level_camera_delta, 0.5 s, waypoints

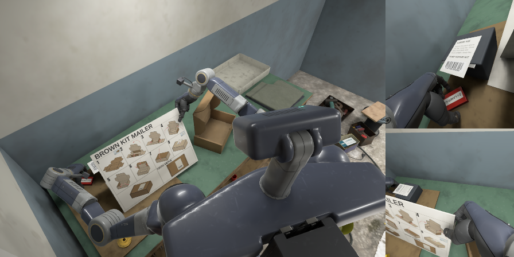R -74 776 770, -21 77 -60, -58 40 71, 0, tips 15 38 124, 17 51 125, 7 45 62, -10 43 56, -22 42 50. L -526 978 567, 0 100 0, 8 0 -100, 37, tips 15 -11 125, 15 -83 125, 7 -43 74, -9 -40 66, -21 -39 60. Base. Camera 1840, -1 74 67, 100 1 0

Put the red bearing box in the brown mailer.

R500500500t501512496i502489496m500500500r500500500l500500500 L500503500500500500491t500494500i500505500m500500500r500500500l500500500 B500500500
